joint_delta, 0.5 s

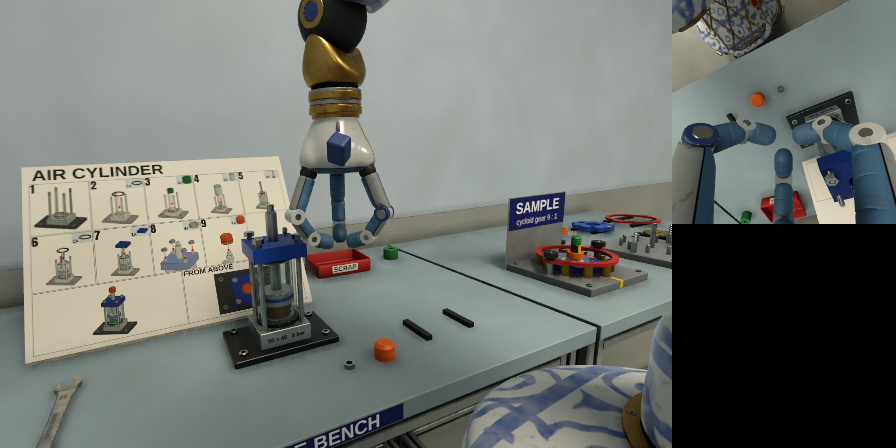R joints 10 8 29 118 -5 55 -8, 406 109 1011, 1 0 -100, 86 51 1, 19, tips 0 -17 133, 16 9 133, -15 8 133. Torso joints 528. Base. Camera 25 334 1126, 85 -49 -20, -51 -86 -4

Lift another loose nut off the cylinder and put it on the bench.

R476628507314435583378501t500500500i500500500m501500500 B500500500
